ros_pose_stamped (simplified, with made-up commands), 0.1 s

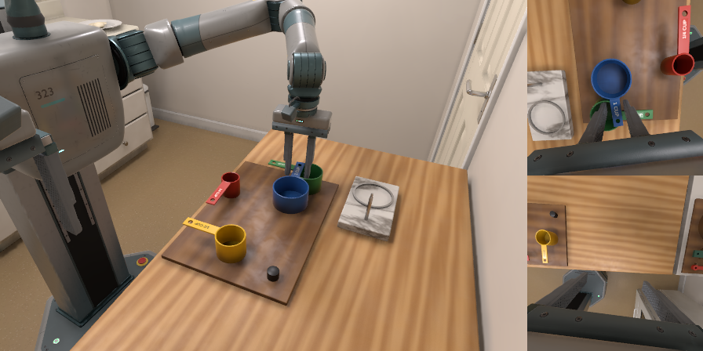R 467 -331 255, 0 0 -100, 0 -100 0, 128. L 569 249 67, 0 0 -100, -98 -19 0, 38. Camera 841 -433 568, -39 72 -58, 88 48 1
right_pose: {position: {x: 0.4674, y: -0.3315, z: 0.2552}, orientation: {x: -1.000, y: 0.000, z: 0.000, w: 0.000}}
right_gripper: {position: 0.1280}
left_pose: {position: {x: 0.5689, y: 0.2492, z: 0.0668}, orientation: {x: 0.771, y: -0.636, z: 0.000, w: 0.001}}
left_gripper: {position: 0.0380}

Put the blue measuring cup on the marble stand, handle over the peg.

right_pose: {position: {x: 0.4670, y: -0.3316, z: 0.2554}, orientation: {x: -1.000, y: 0.000, z: -0.001, w: 0.001}}
left_pose: {position: {x: 0.5689, y: 0.2489, z: 0.0650}, orientation: {x: 0.771, y: -0.636, z: 0.000, w: 0.000}}
